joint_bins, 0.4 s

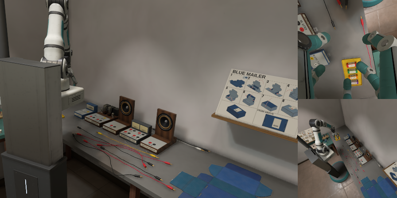R joints -31 21 120 0 39 -59, 446 231 324, 0 0 -100, 0 100 0, 79, tips 0 -60 147, 53 -17 150, 15 21 148, -33 46 150, -53 -17 150. Torso joints 864. Base. Camera -856 -793 787, 91 28 -30, 32 -94 9

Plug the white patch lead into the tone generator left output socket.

128 127 129 128 128 128 97 128 128 128 125 129 127 121 118 120 130 125 127 131 129 127 128 128 128 128
